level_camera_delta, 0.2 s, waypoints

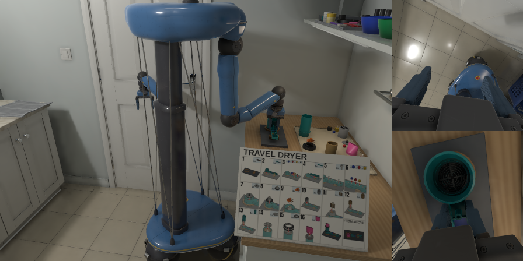R 453 670 1503, 3 98 17, 99 0 -17, 31. L -367 690 1901, 0 100 0, 100 0 9, 94. Base. Camera 1547, 0 42 91, 100 0 0

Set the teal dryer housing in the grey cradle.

R501503501500500500469 L500500500 B500500500
